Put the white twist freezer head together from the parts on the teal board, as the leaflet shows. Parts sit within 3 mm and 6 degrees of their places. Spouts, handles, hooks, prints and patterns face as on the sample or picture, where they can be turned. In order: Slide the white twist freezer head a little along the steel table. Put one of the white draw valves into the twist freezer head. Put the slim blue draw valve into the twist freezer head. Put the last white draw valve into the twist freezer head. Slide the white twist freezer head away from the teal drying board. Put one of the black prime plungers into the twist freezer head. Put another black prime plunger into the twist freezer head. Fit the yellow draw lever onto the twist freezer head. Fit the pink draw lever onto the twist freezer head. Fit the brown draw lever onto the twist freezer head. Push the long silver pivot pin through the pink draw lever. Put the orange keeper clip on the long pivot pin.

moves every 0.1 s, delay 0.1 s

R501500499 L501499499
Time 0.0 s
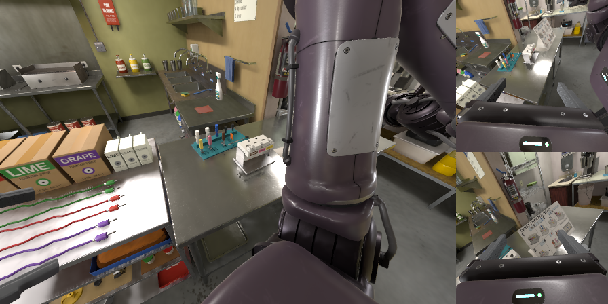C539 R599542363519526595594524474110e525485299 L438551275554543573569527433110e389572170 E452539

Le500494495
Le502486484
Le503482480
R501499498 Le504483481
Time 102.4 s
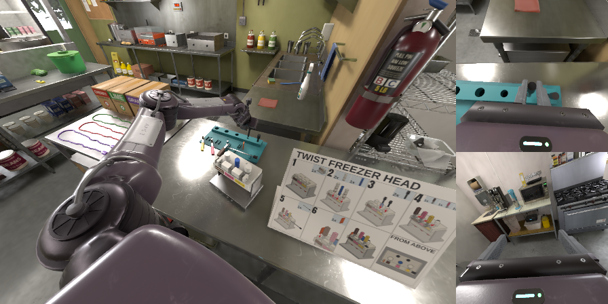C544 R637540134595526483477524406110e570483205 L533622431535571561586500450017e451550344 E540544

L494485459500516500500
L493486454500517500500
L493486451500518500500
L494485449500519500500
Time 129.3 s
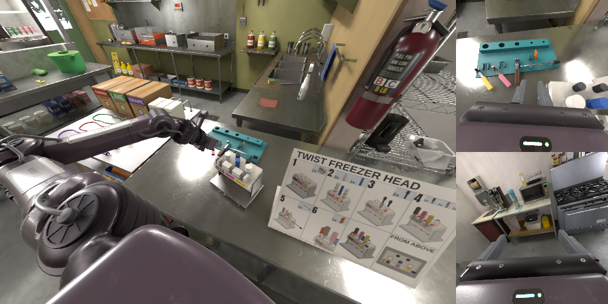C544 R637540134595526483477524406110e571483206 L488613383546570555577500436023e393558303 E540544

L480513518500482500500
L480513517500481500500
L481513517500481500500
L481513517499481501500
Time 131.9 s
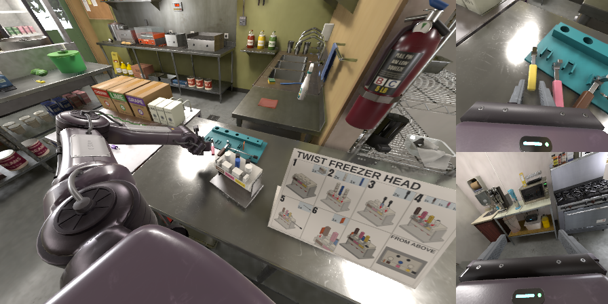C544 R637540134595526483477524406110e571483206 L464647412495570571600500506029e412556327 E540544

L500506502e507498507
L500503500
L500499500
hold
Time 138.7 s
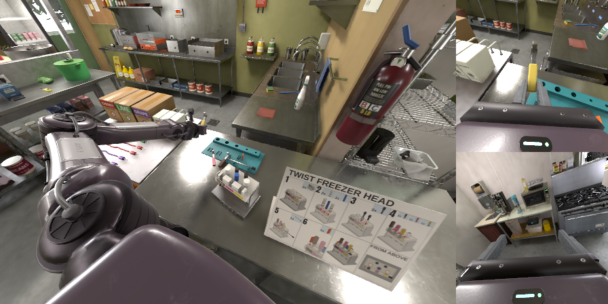C544 R637538134595526483477524406110e571484207 L463625433516550585598501481019e406556322 E540544

R500481497e501480501 L500479499e501480501
R500481498e501480501 L500479498e501480501
R500484498e502480499 L500483498e502480502
R500491498e502485498 L500489498e503485503
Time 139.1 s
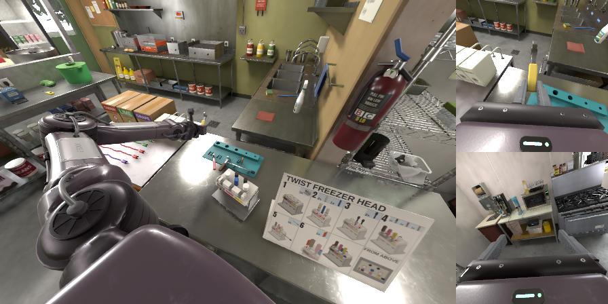C544 R637539134595526483477524406110e571484207 L463626433516550585598501481019e406556322 E540544

hold
hold
hold
hold
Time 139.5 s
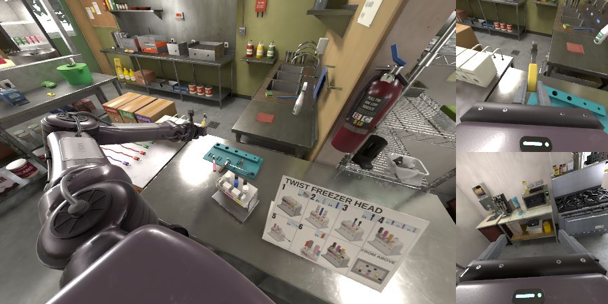C544 R637540134595526483477524406110e571483206 L463627433516550585598501481019e407555322 E540544

hold
B500501503
B499507514
B497515532
L497500500500500499500 B494522548
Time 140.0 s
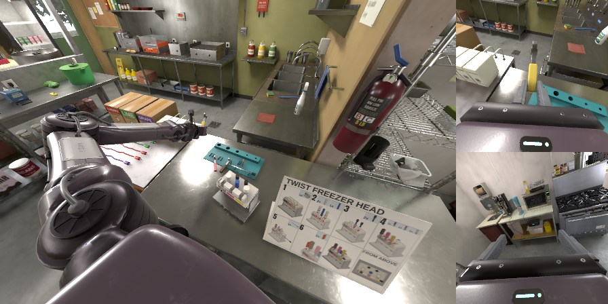C544 R637541134595526483477524406110e569483208 L462626433515550585598501482019e403555322 E540544

B493526559
B493528562
B493527558
B494522548
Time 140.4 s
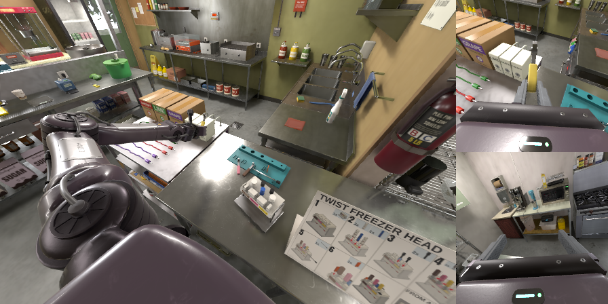C544 R637540134595526483477524406110e571483205 L462627432516550585598500482019e407555321 E540544

B496515532
B499506514
hold
hold
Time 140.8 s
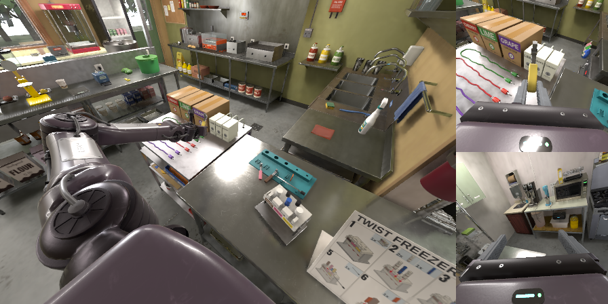C544 R638539133595525483477524406110e574483204 L464627432516550585598500481019e409555321 E540544

hold
hold
hold
hold
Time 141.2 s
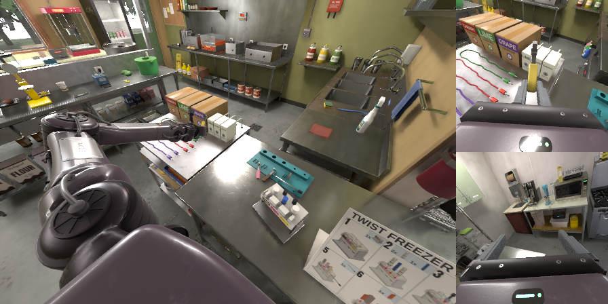C544 R637540134595526483477524406110e570483206 L462627433516550585598500482019e406555322 E540544

hold
hold
hold
L504499492499501501500
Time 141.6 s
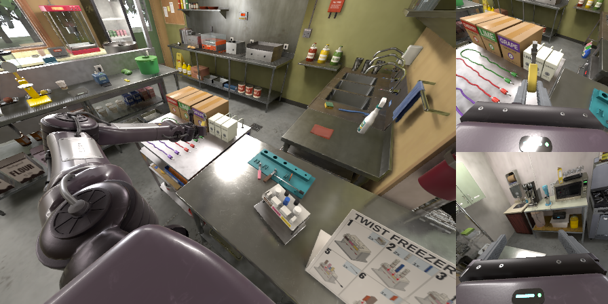C544 R637540134595526483477524406110e572483205 L463627432516550585598500482019e407555322 E540544

L506501486498502501500
L509502479497503502500
L513503473496504503500
L518505466494505504500
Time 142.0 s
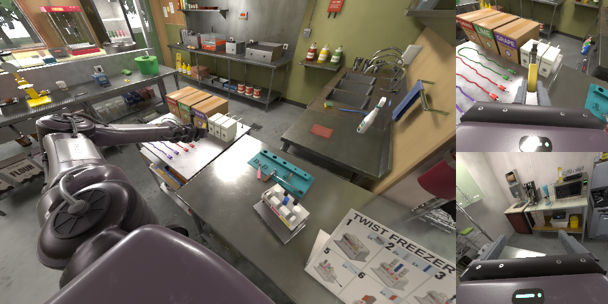C544 R637540134595526483477524406110e571483206 L465628427517553583598501479019e405555320 E540544

L521506459493506505500
L525506454492507505500
L526507452492507505500
L525508451492507506500
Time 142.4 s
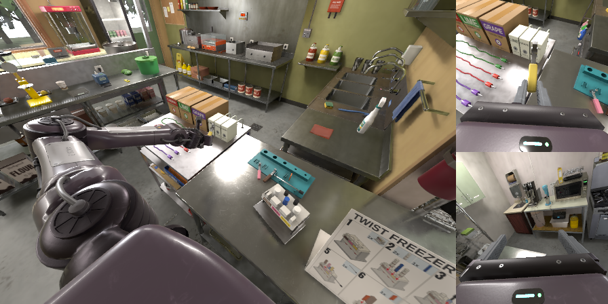C544 R637540134595526483477524406110e571483206 L474631411520562576595505470019e403555317 E540544

L524508451491508506500
L524507451491508505500
L524507450492507505500
L524508450492507506500
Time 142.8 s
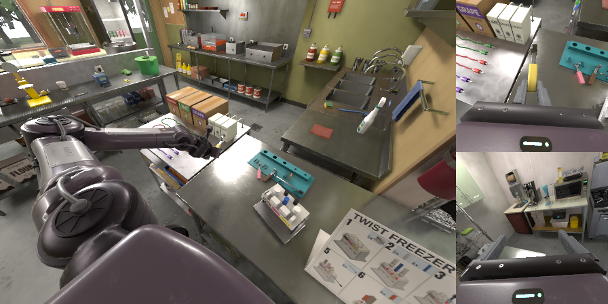C544 R637540134595526483477524406110e571483206 L487635387523574563590509457019e404555319 E540544

L523508450491507506500
L523507450491507505500
L522507450492507505500e523496521
L522507449492507506500
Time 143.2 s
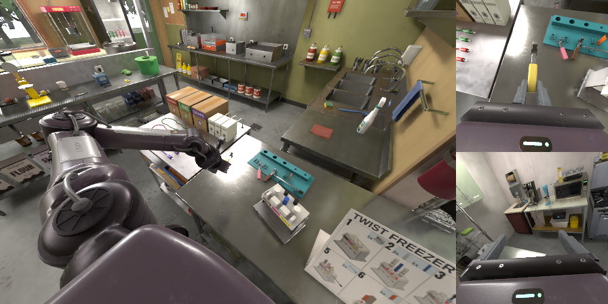C544 R637540134595526483477524406110e571483206 L495638368522582552585510448019e408555324 E540544

L522506450492507506500
L522508449491507505500
L523507450492507505500
L524507450492508506500
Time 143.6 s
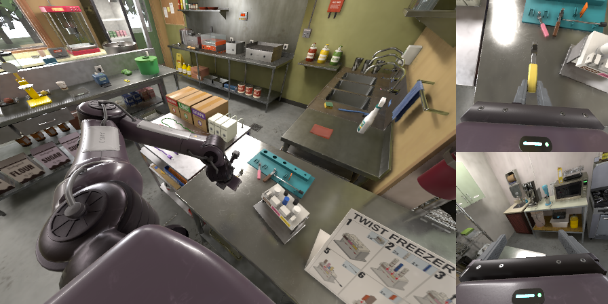C544 R637540134595526483477524406110e571483206 L505642346520590539578510438019e423553334 E540544

L525507452491508506500
L527507453491507506500e558498515
Re500500501 L528507453491507506500e561499510
L529507453491508505500e559501506
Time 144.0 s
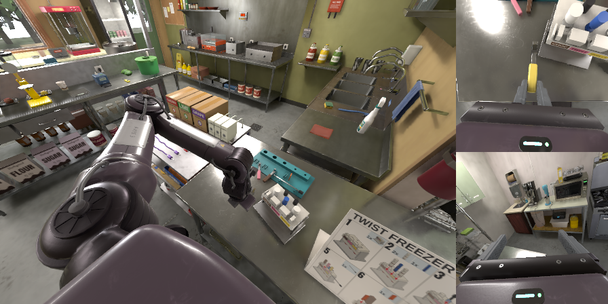C544 R637541134595526483477524406110e571483205 L516647326515596525569508428019e446554343 E540544

L528506455491508506500e557500500
Re500500503 L527503459491507505500e553494495
L523506464492506504500e544499494
L520507474494505503500e532505494
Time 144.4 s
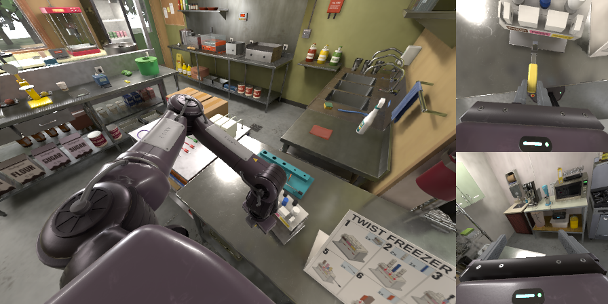C544 R637541134595526483477524406110e570483205 L529649306508599510560503420019e472553343 E540544

L518506483496504502500
L512508493498502501500
L508507500499501500500
hold
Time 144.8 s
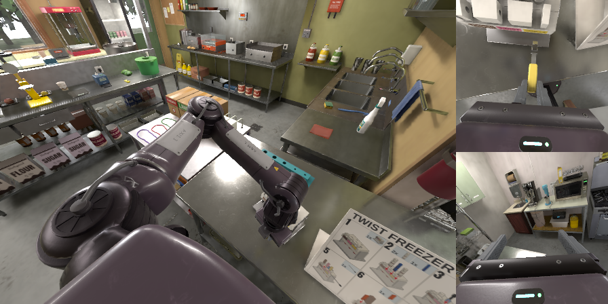C544 R637541134595526483477524406110e570483206 L537652299504600504555501416019e483555341 E540544

R497499500 L499500501
hold
hold
hold
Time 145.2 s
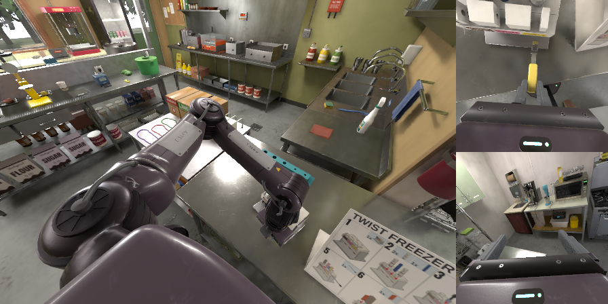C544 R637540134595526483477524406110e570483206 L538653299504600503555500416019e483555340 E540544

hold
L498500501
L497500501
L497500501
hold
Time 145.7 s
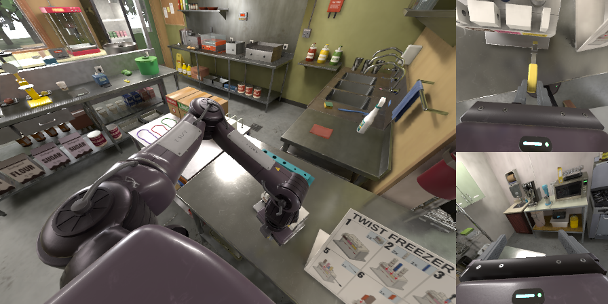C544 R637541134595526483477524406110e570483206 L538653299504600503555500416019e483555341 E540544

hold
L499499500
L503499503500499500500
L508497505500498499500
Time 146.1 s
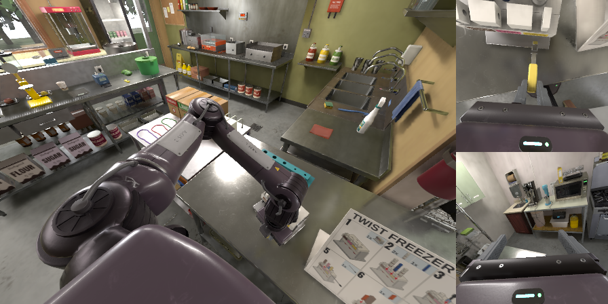C544 R637541134595526483477524406110e570483206 L538653299504600503555500416019e483555341 E540544

L508492505501498497500
L506487504503499496500
L504486504504500495509
L504488503504500495500
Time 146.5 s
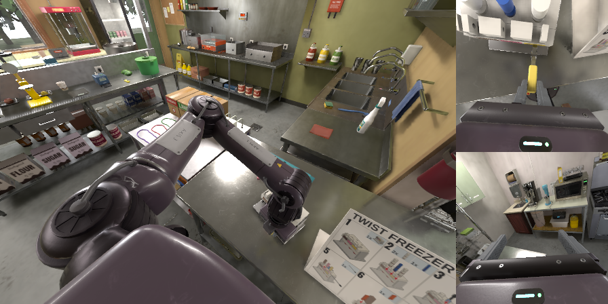C544 R637541134595526483477524406110e570483206 L541650302508599506557500418019e483553341 E540544

L503491503503500495500
L503492503503500494500
L503492503504500494500
L503493503504500495500
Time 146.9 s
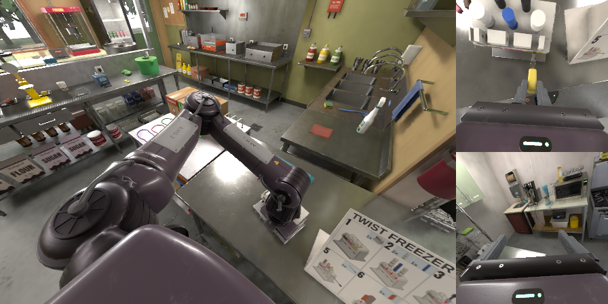C544 R637541134595526483477524406110e570483206 L544645303517598512557500418019e481551341 E540544

L503494502503500495500
L502494503503500495500
L502494503504500495500
L502494502504500495500
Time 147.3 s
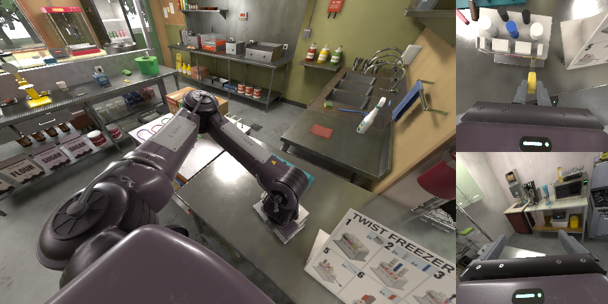C544 R637541134595526483477524406110e570483206 L545643304523596516557500418019e480550342 E540544

L502495502504500495500
L503495503503500494500
L503495503503500494500
L502495503504500495500
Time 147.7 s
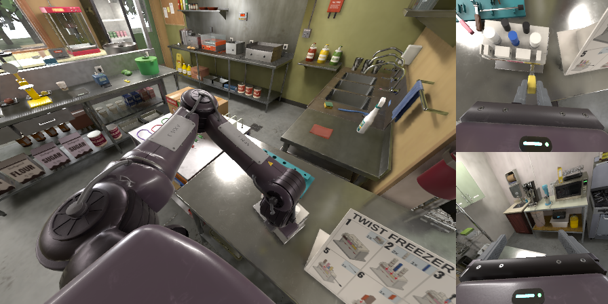C544 R637541134595526483477524406110e570483206 L547641306531593521557500418019e479550342 E540544

L502496502504500495500
L503496502503500495500
L502496502503500495500
L502495502504500495500
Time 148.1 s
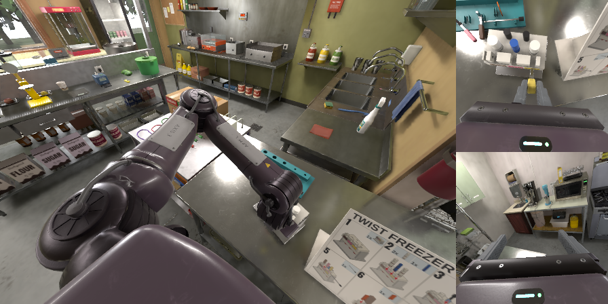C544 R637541134595526483477524406110e570483206 L549639307538589526557500418019e478550342 E540544

L502496502504500495500
L503496503504500494500
L502497503503500494500
L502497502503500495500e500498500
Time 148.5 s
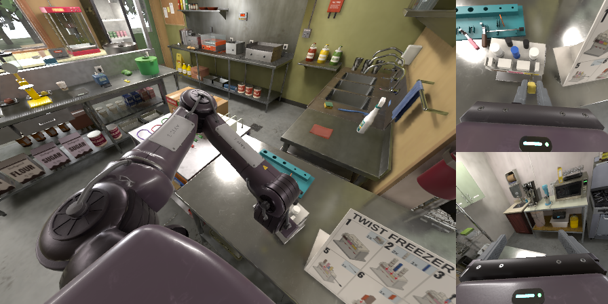C544 R637541134595526483477524406110e570483206 L550638308544584531557500418019e478550342 E540544

L502496502504500495500
L502496502504500495500
L503496502503500494500
L503497502503500494500
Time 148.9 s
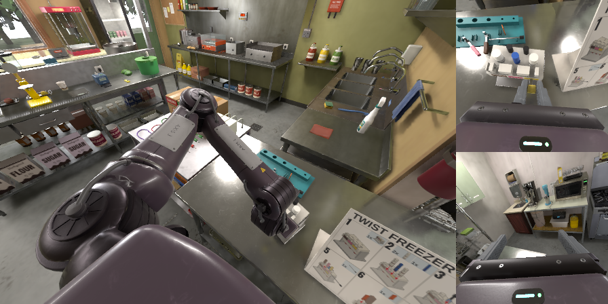C544 R637540134595526483477524406110e570483206 L552637309550579535557500418019e479549342 E540544

L501498502503500496500
L500498502503500497500
L500498501
hold
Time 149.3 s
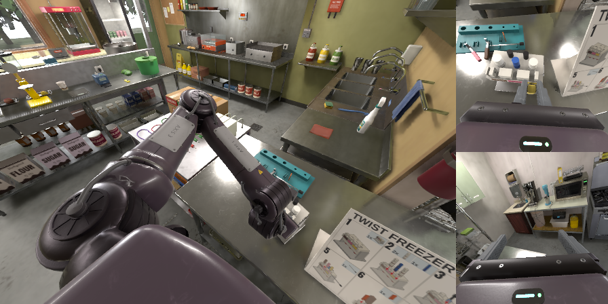C544 R637540134595526483477524406110e570483206 L553636310555575538557500418019e478550342 E540544

L499499500500500499500
hold
hold
L499499499500500500490
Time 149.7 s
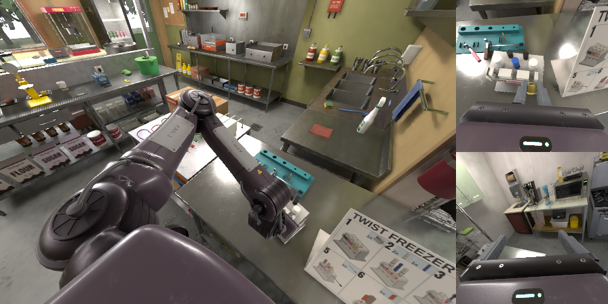C544 R637540134595526483477524406110e570483206 L553636310555574538557500418019e477550342 E540544

L499498499
L497494498
L496490498
L498487500499500501500
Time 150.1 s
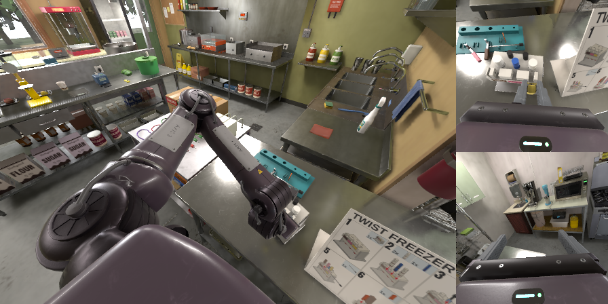C544 R637540134595526483477524406110e570483206 L553634309555574538557500418018e477549342 E540544

L500485501498500502500
L501484502498500502500
L502485502499500502500
L505489504499500502500
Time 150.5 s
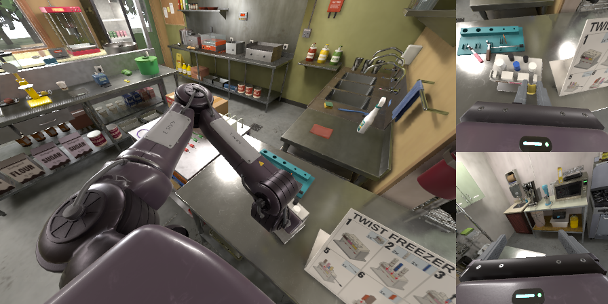C544 R637540134595526483477524406110e570483206 L554627310553577536556500417018e477545342 E540544

L508494506
L508498506
L507500505
hold
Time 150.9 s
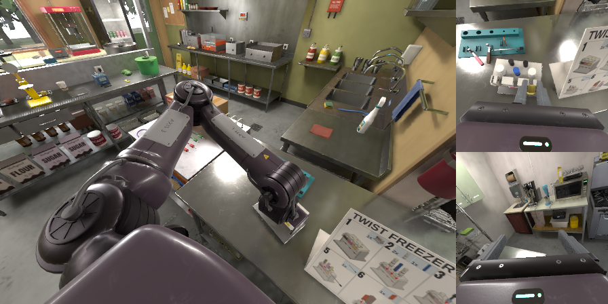C544 R637540134595526483477524406110e570483206 L558626313552578535557500418018e477545342 E540544

hold
L498499500
hold
hold
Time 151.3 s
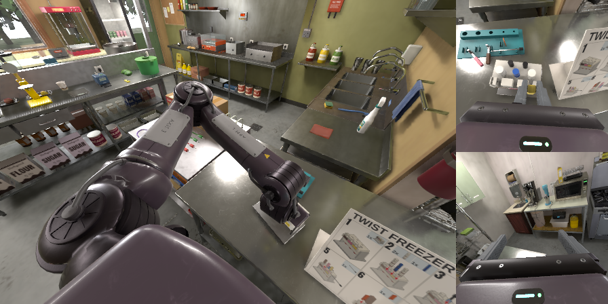C544 R637540134595526483477524406110e570483206 L558626313552578535557500417018e477545342 E540544

L500501501
L501502502
hold
hold
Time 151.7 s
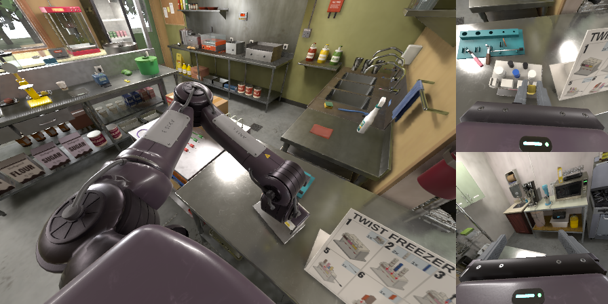C544 R637540134595526483477524406110e570483206 L559627314552578535557500418018e477545342 E540544

L499499500
L500500501
L501500502
L501500502
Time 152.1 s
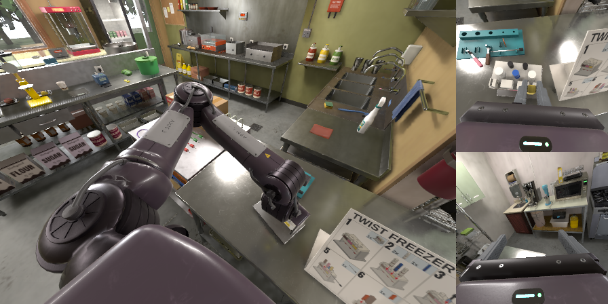C544 R637540134595526483477524406110e570483206 L559627314552578535557500418018e477545342 E540544

hold
L499499500
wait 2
L500499500
L502499501
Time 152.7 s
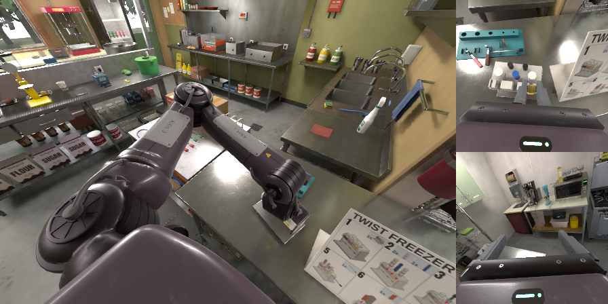C544 R637540134595526483477524406110e570483206 L560627315552578535557500418018e476546342 E540544

L503500502
L503500502
L503499502
L503499503
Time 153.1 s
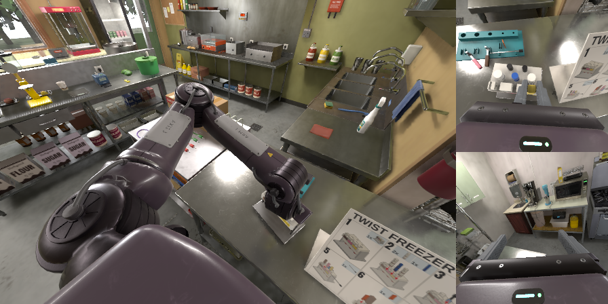C544 R637540134595526483477524406110e570483206 L561628315552578535557500418018e477546342 E540544

L502499503
L503498503501500499500
L503499503
hold
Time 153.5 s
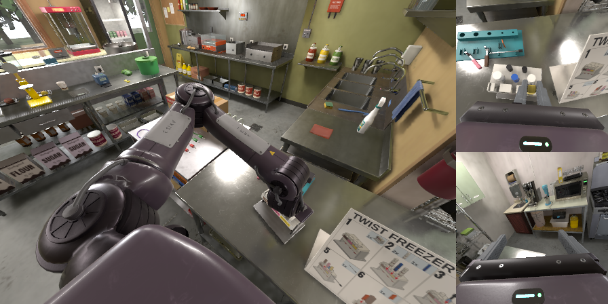C544 R637540134595526483477524406110e571483206 L563628316551579535556500417018e478546342 E540544

hold
L501499501
L499498500
L497497499
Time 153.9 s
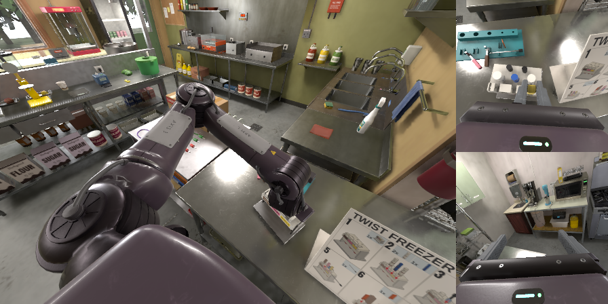C544 R637540134595526483477524406110e571483207 L563628317550579535556500417018e478546342 E540544

L496497498
L498498499
L501499501
L503499502
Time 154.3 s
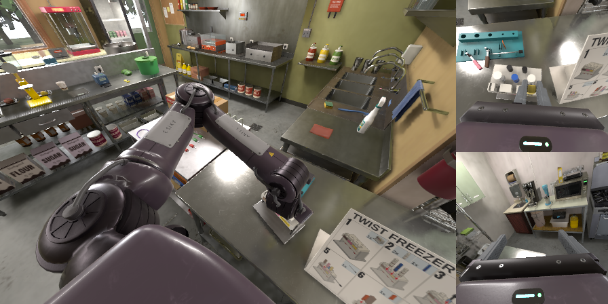C544 R637540134595526483477524406110e570483206 L562627316552578536556500417018e477546342 E540544

L503498503
L503499503
L503500503
L503501503
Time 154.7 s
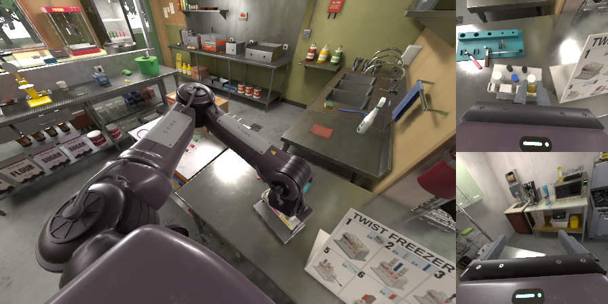C544 R637540134595526483477524406110e571483206 L563627316550579535556500417018e478546342 E540544

hold
hold
hold
L501499501e501498500
L499499500
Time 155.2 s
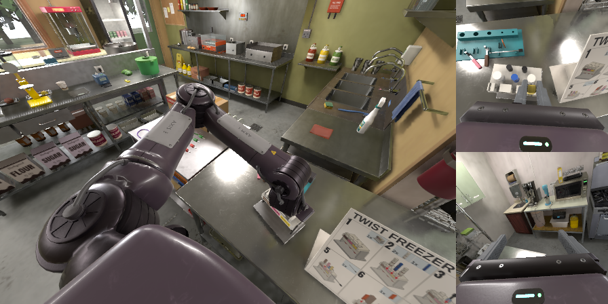C544 R637540134595526483477524406110e571483207 L563628317550579534556500417018e478546342 E540544

L497499498
L496499498
L498499499
L501499501
